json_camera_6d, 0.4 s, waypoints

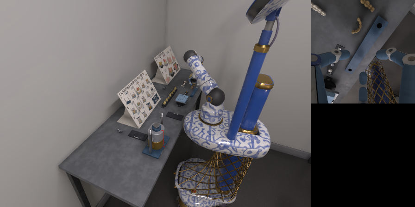R 374 -167 1684, 0 82 58, 90 26 -36, 58, tips 0 -37 139, 32 19 139, -32 19 138. Base. Camera 902, 0 -82 -58
{"arm": {"position": [0.374, -0.167, 1.684], "rotation": [0.444, -0.517, 0.732, 0.896, 0.258, -0.361], "gripper": 0.058, "thumb": [0.000, -0.037, 0.139], "index": [0.032, 0.019, 0.139], "middle": [-0.032, 0.019, 0.138]}, "base": [0.000, 0.000, 0.000]}

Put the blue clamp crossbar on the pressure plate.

{"arm": {"position": [0.381, -0.134, 1.695], "rotation": [0.439, -0.517, 0.735, 0.899, 0.259, -0.354], "gripper": 0.058, "thumb": [0.000, -0.036, 0.138], "index": [0.032, 0.019, 0.139], "middle": [-0.032, 0.019, 0.139]}, "base": [0.000, 0.000, 0.001]}
